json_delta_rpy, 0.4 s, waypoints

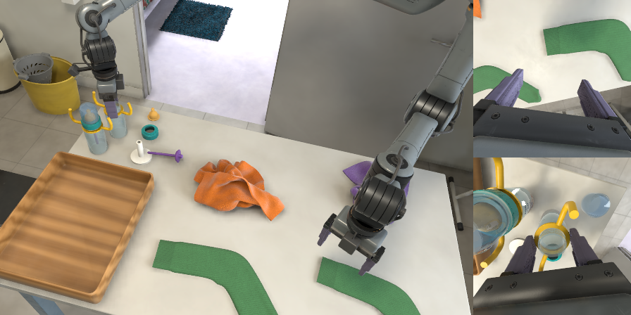R 482 -518 117, 0 0 -100, -64 -77 0, 59. L 473 275 184, 0 0 -100, 0 100 0, 94. Base. Camera 957 283 926, -54 -36 -76, -63 77 9

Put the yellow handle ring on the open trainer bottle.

{"right": {"position": {"x": -0.3, "y": -0.6, "z": -2.3}, "rotation": {"roll": -0.1, "pitch": -0.2, "yaw": 0.0}, "grip": 0.76}, "left": {"position": {"x": -0.3, "y": 0.0, "z": -0.1}}, "base": {"forward": 0.1, "left": 0.1, "turn_left": 0.0}}
